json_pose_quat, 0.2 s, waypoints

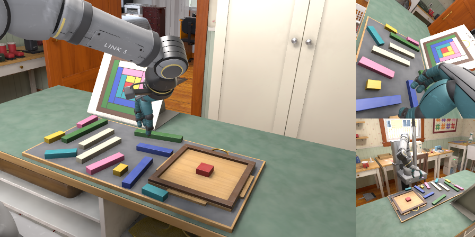R 408 -102 151, 0 0 -100, 63 78 0, 38, tips 13 16 104, 18 65 105, 3 67 105. Base. Camera -163 -468 466, 82 41 -39, 45 -89 4
{"arm": {"position": [0.408, -0.102, 0.151], "rotation": [0.002, 0.331, 0.943, 0.000], "gripper": 0.038, "thumb": [0.013, 0.016, 0.104], "index": [0.018, 0.065, 0.105], "middle": [0.003, 0.067, 0.105]}, "base": [0.000, 0.000, 0.000]}

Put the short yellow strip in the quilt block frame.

{"arm": {"position": [0.397, -0.061, 0.102], "rotation": [0.001, 0.150, 0.989, 0.001], "gripper": 0.044, "thumb": [0.013, 0.011, 0.104], "index": [0.018, 0.067, 0.105], "middle": [0.003, 0.068, 0.105]}}
